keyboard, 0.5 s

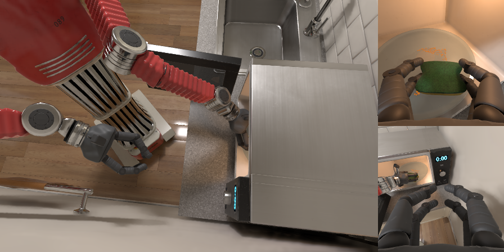R -146 543 95, 80 53 -28, -34 0 -94, 14, tips 18 -15 146, 18 15 146, -18 15 147, -18 -15 146. L 234 782 213, 71 53 -47, -55 0 -84, 69, tips 18 43 147, 18 -43 146, -18 -42 147, -18 43 146. Camera 867, -4 94 33, 100 4 0

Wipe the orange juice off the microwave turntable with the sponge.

L> d34 r1 w57 k1 q11 l2
